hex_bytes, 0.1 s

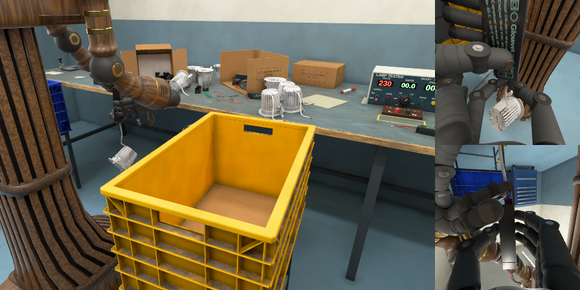R -414 369 1199, -97 19 16, -16 -1 -99, 20, tips 0 -19 144, 23 18 146, 0 18 146, -23 18 146. L -425 434 1204, 5 36 -93, -100 1 -5, 0, tips 0 8 144, 23 -79 145, 0 -7 147, -23 -82 144. Camera 1172, 0 42 91, 100 0 0

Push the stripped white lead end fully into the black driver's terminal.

800800800800800800F68800800800800800800800800800800800800800800800800800800FFF800810802800800800800800800800800800
